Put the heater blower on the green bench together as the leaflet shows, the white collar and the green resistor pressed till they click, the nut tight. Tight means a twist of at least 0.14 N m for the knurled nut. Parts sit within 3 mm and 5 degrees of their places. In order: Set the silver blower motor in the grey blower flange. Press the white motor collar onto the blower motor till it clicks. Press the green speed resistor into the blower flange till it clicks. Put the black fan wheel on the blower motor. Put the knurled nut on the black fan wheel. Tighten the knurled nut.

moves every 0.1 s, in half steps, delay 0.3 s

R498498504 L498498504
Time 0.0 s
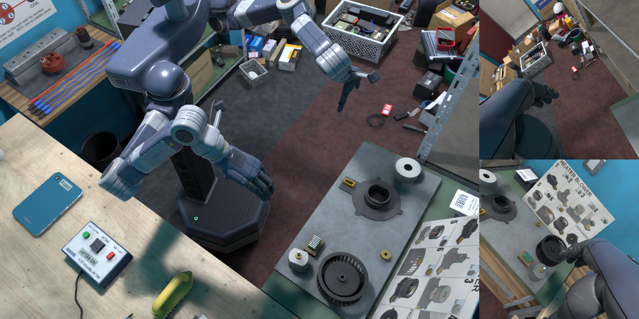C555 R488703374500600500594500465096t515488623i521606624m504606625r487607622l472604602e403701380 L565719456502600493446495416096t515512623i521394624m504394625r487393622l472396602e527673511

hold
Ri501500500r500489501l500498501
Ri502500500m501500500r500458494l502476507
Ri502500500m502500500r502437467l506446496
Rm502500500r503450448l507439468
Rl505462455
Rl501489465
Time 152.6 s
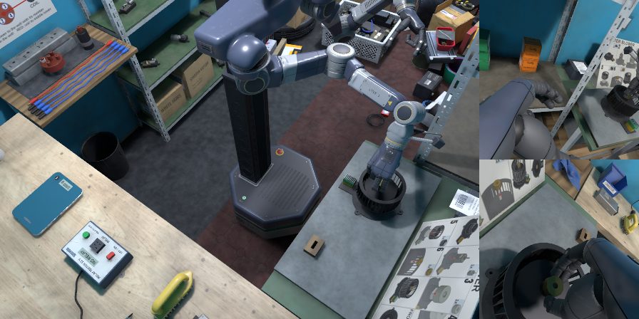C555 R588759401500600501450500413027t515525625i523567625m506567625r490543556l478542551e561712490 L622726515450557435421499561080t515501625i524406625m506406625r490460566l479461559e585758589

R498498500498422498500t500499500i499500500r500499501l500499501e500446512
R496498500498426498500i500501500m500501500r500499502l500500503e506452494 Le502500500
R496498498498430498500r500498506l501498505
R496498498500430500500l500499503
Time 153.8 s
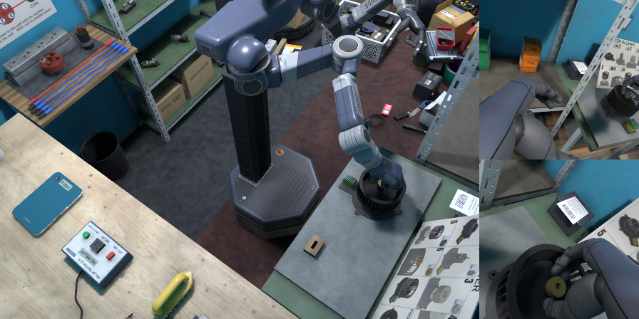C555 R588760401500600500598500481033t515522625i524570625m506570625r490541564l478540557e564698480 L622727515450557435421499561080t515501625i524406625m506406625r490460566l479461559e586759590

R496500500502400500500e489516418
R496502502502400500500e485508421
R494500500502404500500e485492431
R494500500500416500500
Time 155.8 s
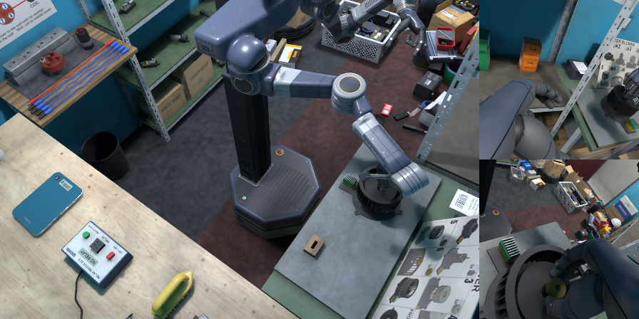C555 R588759401500600500513500599024t515525624i524563625m506565625r490541566l478539559e560700442 L622726515450557435421499561080t515501625i524406625m506406625r490460566l479461559e585758589

R498500500500504500500t501513497
R498500502500522500500i499496499m500495498r500500497l501500497
R498498502500542500500t500511497i499495498m500494498r500500497l501501498
R498498502500566500500t501512497l501501498e509478532
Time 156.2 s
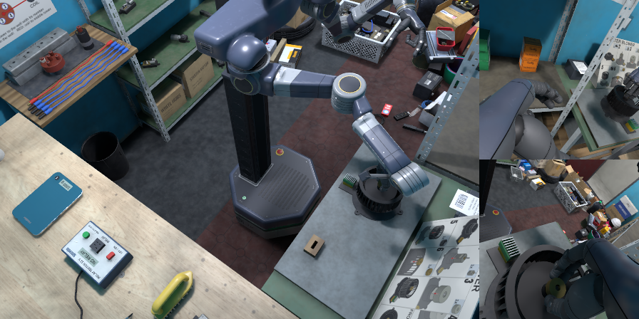C555 R588759401500600500514500599021t515528624i523562625m506564625r490541564l479539558e560700442 L622726515450557435421499561080t515501625i524406625m506406625r490460566l479461559e585758589

R498498502500586500500r500500497l500500498 Le502500500
R498498502500598500500t501513497i499495499m499493498l500500498
R498498500498600500500t502515496i499494499r500501497l500500498
R496498500498600500500t502516495i499493498m500492497l500501498
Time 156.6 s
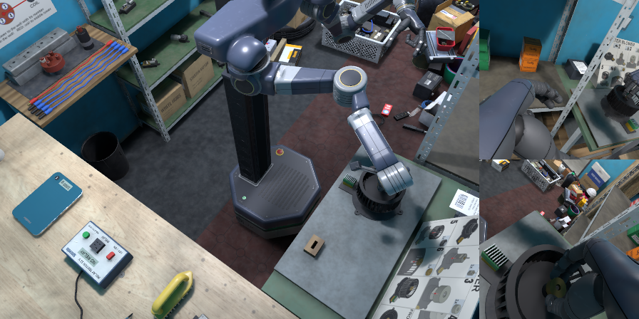C555 R588760401500600500551500586020t515528624i523562624m506564625r490541561l479540555e561698446 L622726515450558435421499561080t515501625i524406625m506406625r490460566l479461559e585759590

R496498500500602500500t502517496i499492498m500491497r500501498e507484584
R496500500500602500500r500501498l500501499e501478588
R496500500500602500500l500501499
R496500500500602502500e490498600
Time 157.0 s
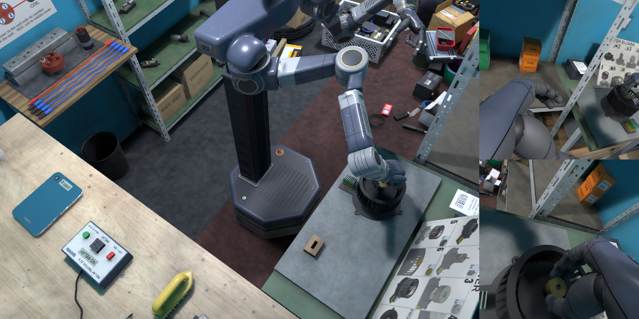C555 R588759401500600500596500527020t515528624i523562625m506564625r490541558l479540552e564693461 L622726515450557435421499561080t515501625i524406625m506406625r490460566l479461559e585758589

R494500500498598502500
R494500500498586502500e481494579
R494500500500576502500e482486557
R494500500500570502500
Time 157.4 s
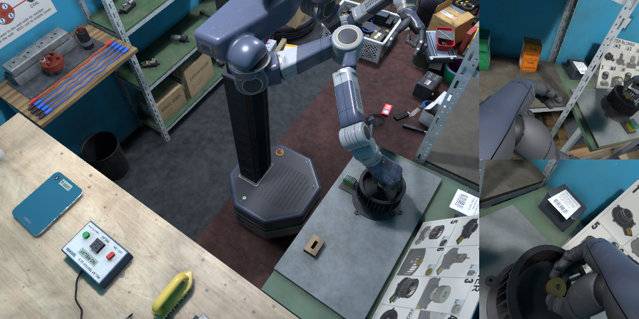C555 R588759401500600501588500452019t514529624i523562625m506565626r490542556l478541551e563690481 L622726515450557435421499561080t515501625i524406625m506406625r490460566l479461559e585758589

R494500500500566502500
R494500502500566502500
R494500500500568502500e495580526
R494500500500574502500e498612504
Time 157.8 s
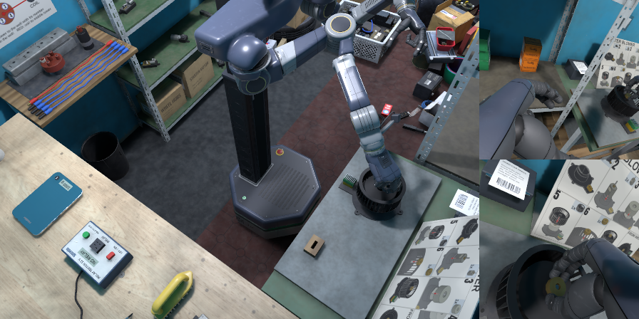C555 R588759401501600501547500412019t515529624i524563625m506565626r490542556l478541551e560689495 L622726515450557435421499561080t515501625i524406625m506406625r490460566l479461559e585758589

R494500502500582504500e501608480
R494500502502590502500
R494500502502598502500
R494500502502592502500
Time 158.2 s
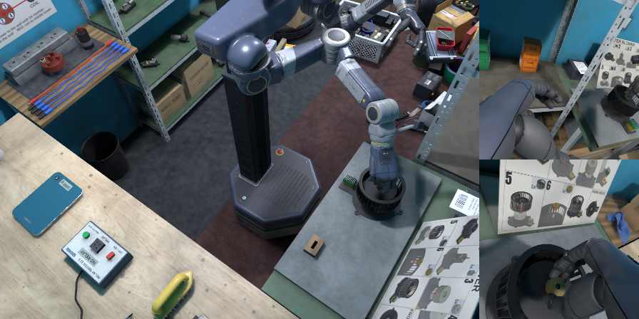C555 R588759401501600500495500400019t515529625i524563625m506565626r490542556l478541551e558706500 L622726515450557435421499561080t515501625i524406625m506406625r490460566l479461559e585758589

R492500502502580500500e521488429
R492500504502560500500t502515495m499489495r499501499e518472441
R494500504502542500500e512476454
R494498504502524500500t506515495
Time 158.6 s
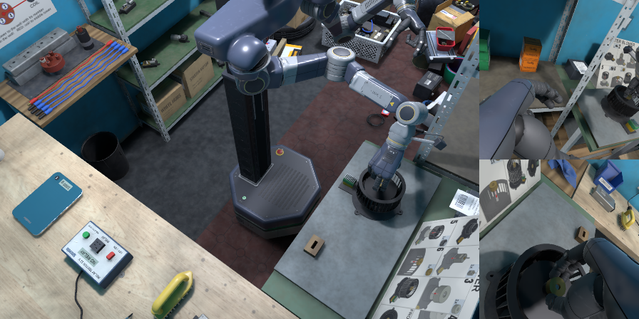C555 R588759400500600499434499425019t514529625i524562625m507565626r490542556l478541551e561714489 L622726515450557435421499561080t515501625i524406625m506406625r490460566l479461559e585758589

R496498504
hold
hold
R496498502500500500500t508516496i499494498
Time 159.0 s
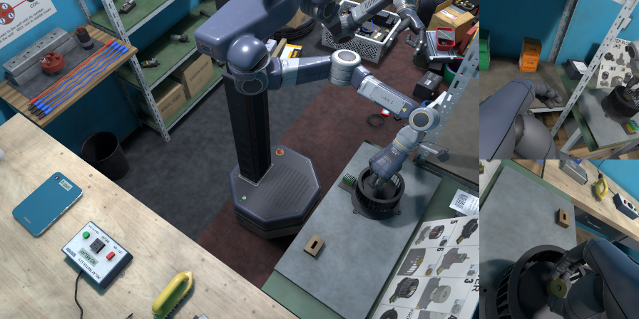C555 R588759400500600499416499446019t511529624i524560625m506566625r490543556l478541551e564711480 L622726515450557435421499561080t515501625i524406625m506406625r490460566l479461559e585758589

hold
hold
hold
R498498502502494498500t505512497i499496498m499491497
R498498504504486498500t502504499i500499499m500497499
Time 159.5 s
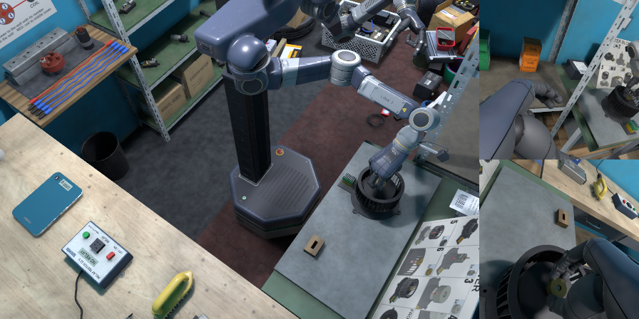C555 R588759400499600498416498446019t513529624i524560625m506566625r489543556l478541551e564711480 L622726515450557435421499561080t515501625i524406625m506406625r490460566l479461559e585758589

R498498504504468500500t500499500i500501500m500501500
R498498504502450500500t499498500i500502500m500502500
R498498504502438500500t499497500i500503500m500503500e486506553
R498498504500432500500t499496500i500503500m500504500
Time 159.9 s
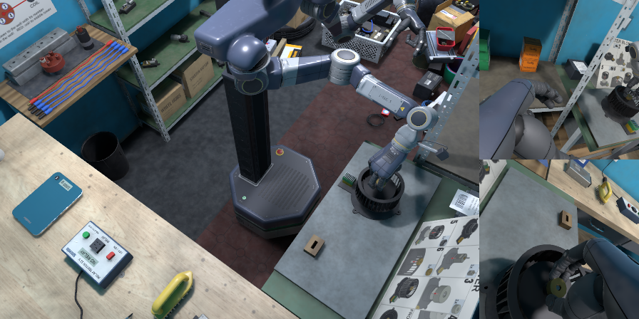C555 R588759400500600499421500439021t514528624i524561625m506566626r489543556l478541551e563711482 L622726515450557435421499561080t515501625i524406625m506406625r490460566l479461559e585758589

R498498502500426500500t500495500i499507500m500504500r500498504l500500503e484490553
R496500502500424500500t501497500i499507500r500499503l500499503
R496500502500440500500r500498506l501498506
R496498500498462500500t501500500i500501500l501499504
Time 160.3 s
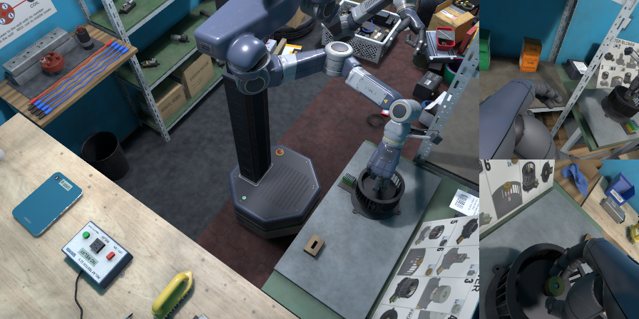C555 R588759401500600500456500410029t513524624i525567625m506570626r490543556l478541551e560713493 L622726515450557435421499561080t515501625i524406625m506406625r490460566l479461559e585758589

Ri500499500l500500503
R498498500500496500500r500500502l500500502
Rr500500502
R496500500
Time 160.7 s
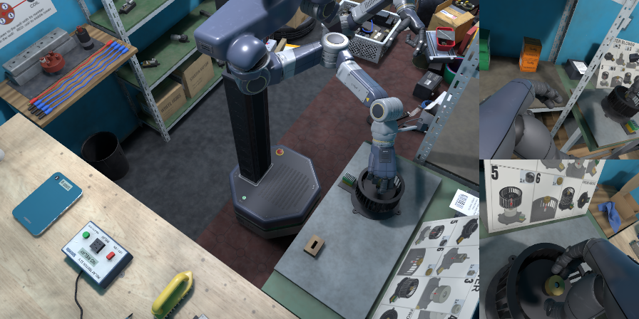C555 R587759402500600500493500400035t514522624i524572625m506572626r490540562l478540557e558710500 L622726515450557435421499561080t515501625i524406625m506406625r490460566l479461559e585758589

R496500500t501504500i500496500m500495499r500500502l501499502
Rt501511500i500489500m500488499
Rt500511500i500489500m500489500
Rt500505499i499499499m500498499l500500499
Rt502515494i498496497m500494495r500501498l500500498
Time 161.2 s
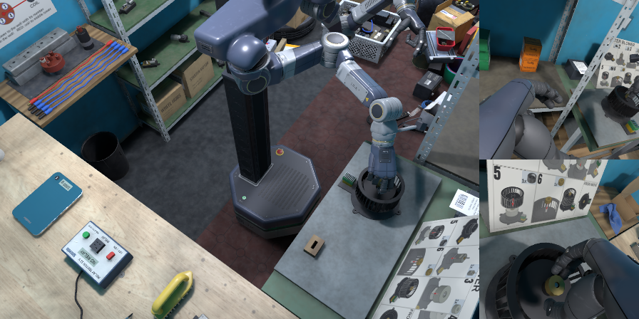C555 R587759402500600500494500400032t515523624i524571625m506571625r490540565l478539559e558709500 L622726515450557435421499561080t515501625i524406625m506406625r490460566l479461559e585758589

Rt503527488i498489495m499488493r500500497l501500497
R498498502500502500500t503528488i498486495m499485493
R496498500500514500500t503528488i498483495m499482493r500500497l501501497
R496500498500528498500r500500497e505510486
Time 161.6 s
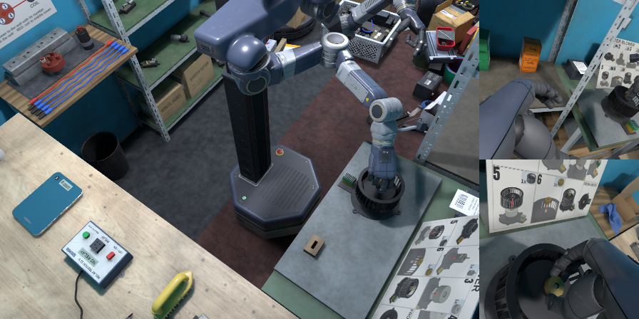C555 R588759401500600500494500400021t515530624i523566625m506567625r490540565l478539559e558709500 L622726515450557435421499561080t515501625i524406625m506406625r490460566l479461559e585758589

R496502500500534500500l500500498
R496502500500536500500t505528488r500501497l500500498
R496504500500536500500e509504476
R494504500502536500500t508528488r500501497l500501498
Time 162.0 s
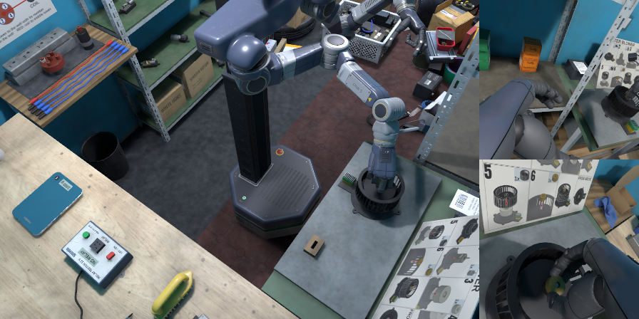C555 R588759402500600500483500401018t514532623i524565625m505566624r490540561l479540555e558711499 L622726515450557435421499561080t515501625i524406625m506406625r490460566l479461559e585758589

R494504502502536500500
R494504502502538500500t511528488r500501498l500501498
R492504502502538500500
R492504502502536500500
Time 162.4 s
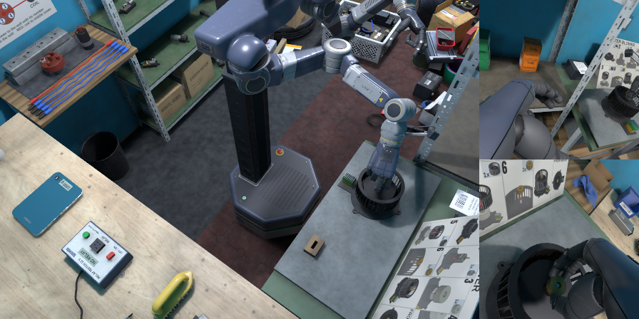C555 R588759401500600499458499409017t510532623i525564625m505566625r490541558l479540553e560712495 L622726515450557435421499561080t515501625i524406625m506406625r490460566l479461559e585758589

R492504502502536500500t513528488r500501499l500501499
R494504504502538500500e509490464
R496504502502538500500t514529487i496484494
R498502500502534500500
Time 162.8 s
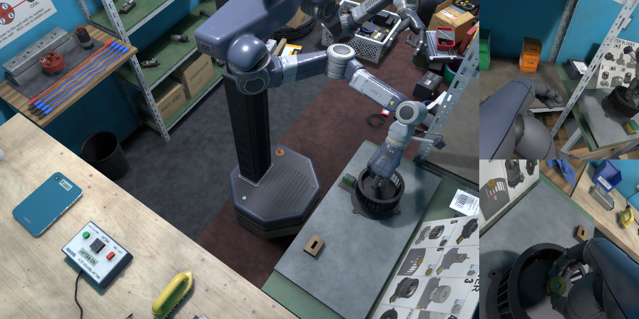C555 R588760401500600499436499423017t508533623i525564625m505566625r490542556l478541551e561713489 L622726515450557435421499561080t515501625i524406625m506406625r490460566l479461559e585758589

R498502498500522498500t514528488i496481493m501490496
hold
R498502498
R500502496502500500500
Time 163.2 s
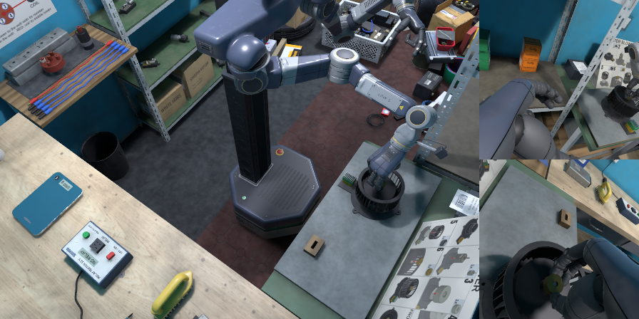C555 R587760402499600500418499443015t510534622i525566625m505561623r490543556l478542551e563711481 L622726515450557435421499561080t515501625i524406625m506406625r490460566l479461559e585758589

Rt516528488i495480493
hold
R498500498500500500500
Rt517528487i496479492
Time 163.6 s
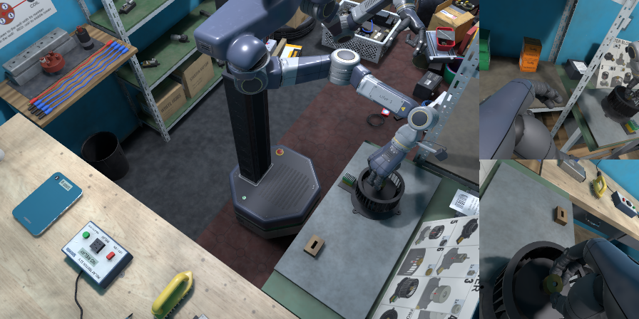C555 R587760402499600500416499446015t510534622i525566625m506561624r490543556l478542551e563711480 L622726515450557435421499561080t515501625i524406625m506406625r490460566l479461559e585758589

hold
hold
Rt515525490i495482494m500492497
Rt507510497i497492498m500496499
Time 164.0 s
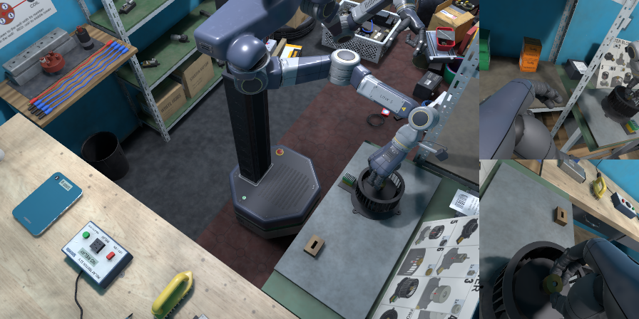C555 R587760402499600500416499446015t510534622i525566625m506561624r490543556l478542551e563711481 L622726515450557435421499561080t515501625i524406625m506406625r490460566l479461559e585758589

Rt500499500i500501500m500501500
Rt500498500i501501500m500502500
Rt500498500i501503500m500503500
Rt501497500i500503500m500504500
Rt503489501i499508500m500510501r500500503l501499503
Rt505487501i499505500m500512501r500499504l500499503
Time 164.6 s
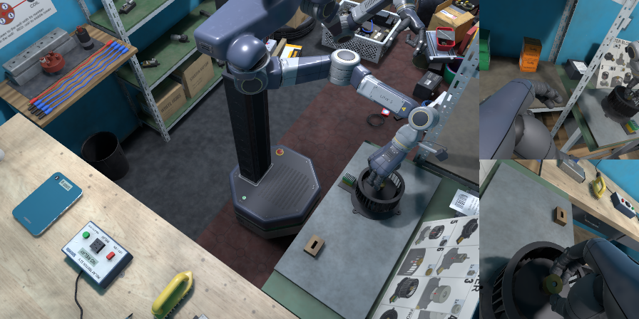C555 R587760402499600499416499446020t510531623i526568626m506563624r490543556l478542551e563711480 L622726515450557435421499561080t515501625i524406625m506406625r490460566l479461559e585758589

Rt504491501i499502500m500508501r500498507l501498506
Rt502497501i499499500m500502501l500499503
Rm500499500r500500504
Rr500500502l500500502
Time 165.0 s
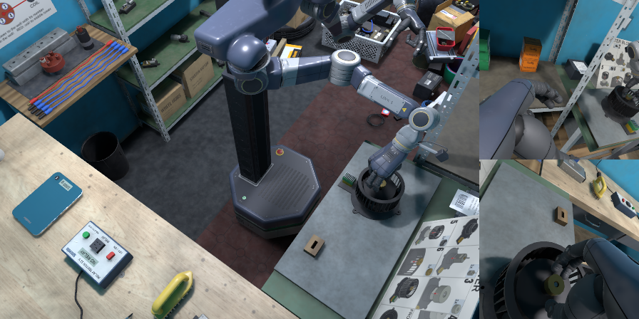C555 R587760402499600500416499446040t513520624i525575626m506575625r490542559l478541553e564711480 L622726515450557435421499561080t515501625i524406625m506406625r490460566l479461559e585758589

Rr500500502
hold
Rr500499501l500500502
Rr500499501
Rl501500501
hold
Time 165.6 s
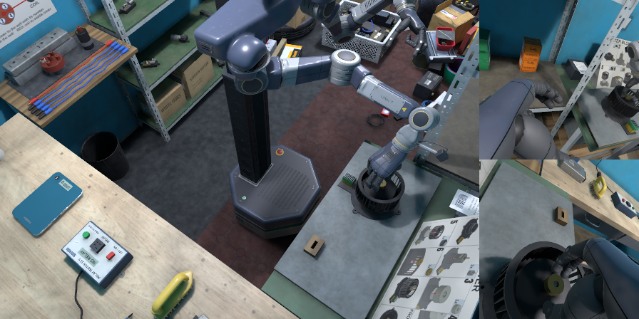C555 R587760402499600500416499446040t514519624i524574626m506574625r490540565l478539559e564711480 L622726515450557435421499561080t515501625i524406625m506406625r490460566l479461559e585758589

hold
R496500500500492498500t501502500i499498500
R498502498500482498500t501509498i499495499m500496499r500501499l500500499
R498500498500466500500t501504500i500497500m500498500r500501500l500499500
R498498498500448500500t501510498i500495499m500495499r500501498l500500499e488506548
R496498500500434500500t500497501i500502500m500500501r500500501l500500501
R496498500500426500500
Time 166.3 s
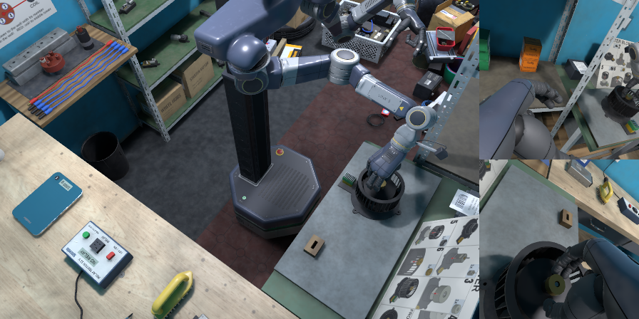C555 R588760401500600500422500438033t515524624i523571625m506572625r490540565l479540559e563712482 L622726515450557435421499561080t515501625i524406625m506406625r490460566l479461559e585758589

R496500498500418500500t499494501e482494553
R496500498500416500500
R496498498498436500500
R496498496498460500500e498480512
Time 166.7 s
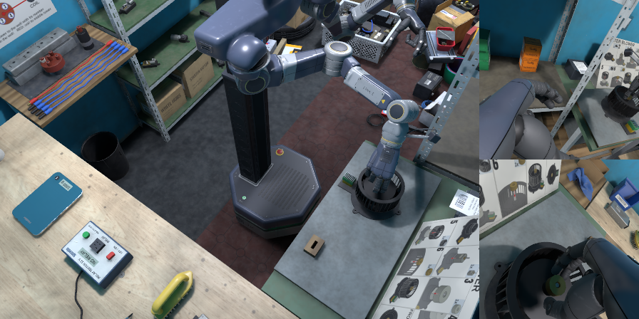C555 R588760401500600500463500407034t515523624i523572625m506572625r490540566l479539560e560713494 L622726515450557435421499561080t515501625i524406625m506406625r490460566l479461559e585758589

R498498498500480500500
hold
hold
hold
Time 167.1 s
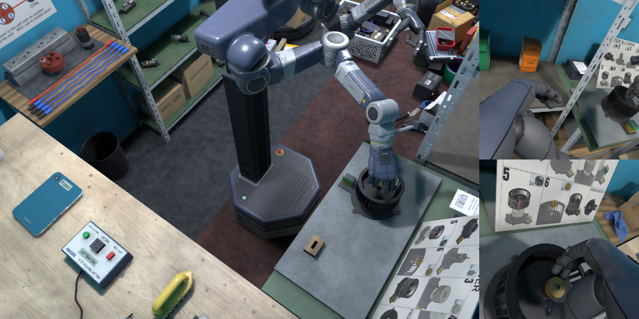C555 R587760401500600500504500400036t515521624i523572625m506572626r490540566l479539560e558709500 L622726515450557435421499561080t515501625i524406625m506406625r490460566l479461559e585758589

R496500500t500509500i500493500m500491500
Rt500513500i500489500m500488500
R496500500i500489500m500492500
Rt500499499i500495500m500499499
R496500500t501508497i500498499m500495497r500500499
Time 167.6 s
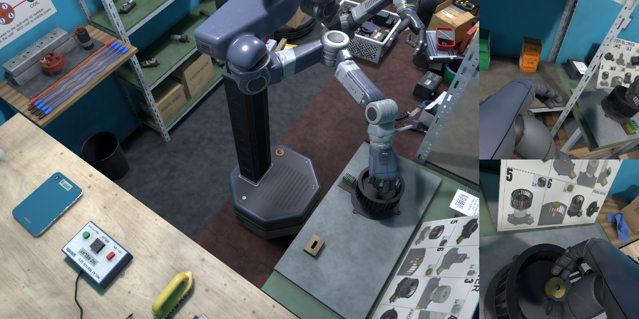C555 R588760401500600500505500400027t515525625i523568625m506567626r490540566l479539560e558708500 L622726515450557435421499561080t515501625i524406625m506406625r490460566l479461559e585758589

Rt502522493i499492497m500488495r500500497l500500498
Rt503534487i498486495m499483493
Rt504536485i497484494m499482492r500500497l501500497
Rr500500497
Rl501501498
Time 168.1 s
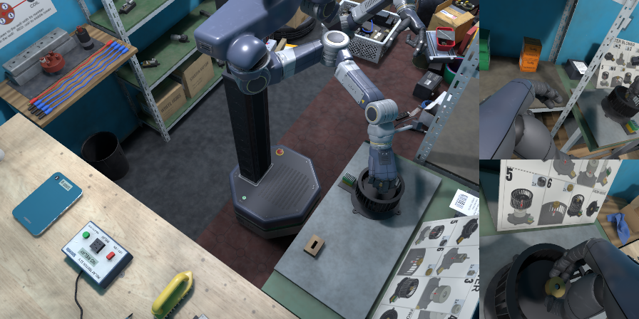C555 R587760401500600500504500400021t515527624i524563625m506563625r490540565l479539559e558708500 L622726515450557435421499561080t515501625i524406625m506406625r490460566l479461559e585758589

Rt502531488i498485495m500483493r500500497l500500498
Rt501524491i499489496m500487494l500500498
R496500500500508500500t500524491r499500497l500500498
R496500500500522500500l500501498
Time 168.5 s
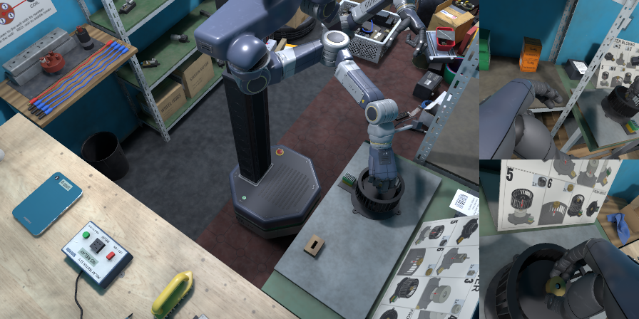C555 R588760401500600500505500400019t516529624i523563625m505563625r491540561l479540556e558708501 L622726515450557435421499561080t515501625i524406625m506406625r490460566l479461559e585758589

R496502498500532500500r500501498l500501498
R496502498500534498500
R494502500500534498500t503526491m500485494r500501498l500501498
R494504500500536500500t505530489i498488496m499483493r499501499e507506482
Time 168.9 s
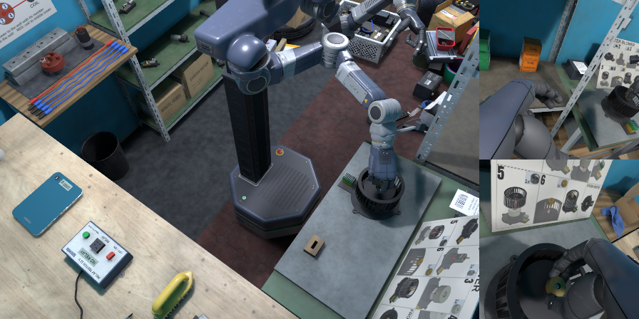C555 R588760401500600500494500400019t515529624i524563625m506564625r490540558l479540553e558710500 L622726515450557435421499561080t515501625i524406625m506406625r490460566l479461559e585758589

R494504500502536500500t508532487i497487496m499481492
R492504500502536500500t510534486m499479491r500502499
R492504502502536500500
R492502502502536500500
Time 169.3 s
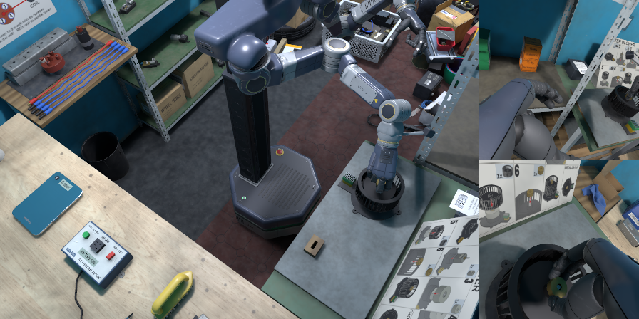C555 R588760401500600499468499405018t510529624i524560624m506565626r490542556l478542551e559712497 L622726515450557435421499561080t515501625i524406625m506406625r490460566l479461559e585758589

R492504502502530500500t513534486m496478490
hold
Rt517534486i498491496
hold
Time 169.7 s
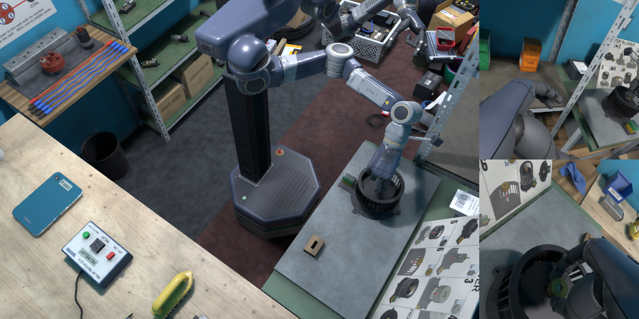C555 R588760400500600499446499416017t507530623i524559624m510565626r490543556l478542551e561713492 L622726515450557435421499561080t515501625i524406625m506406625r490460566l479461559e585758589

R492502504502502500500t518533487i498492497
hold
hold
R498500500500500500500
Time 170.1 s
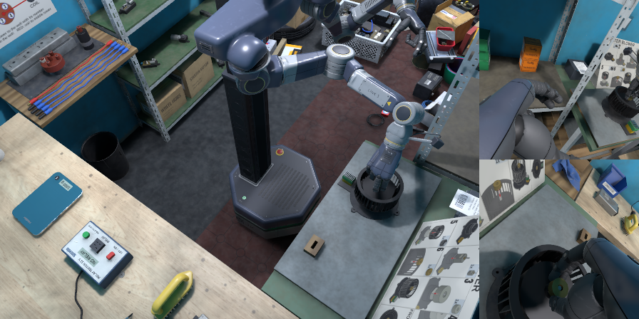C555 R588760400500600499443499418018t509529624i524559624m509565626r490543556l478542551e561714491 L622726515450557435421499561080t515501625i524406625m506406625r490460566l479461559e585758589

Rt515534485
R496500500
hold
Rt510521493i499495498m497486494
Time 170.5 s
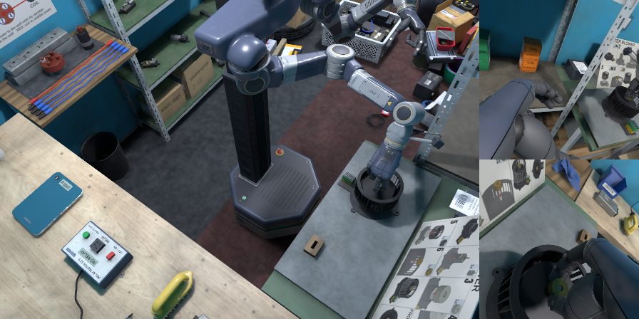C555 R588760400499600499443499418018t511529624i523559624m509565626r490543556l478542551e561714490 L622726515450557435421499561080t515501625i524406625m506406625r490460566l479461559e585758589

Rt502504499i500499499m499497499
Rt500499500i500501500m500501500
Rt500498500i500503500m501502500
Rt501497500i500504500m501503500
Rt501495500i500507501m500505500r500499501l500499501
Rt503491500i500513501m499507499r500499502
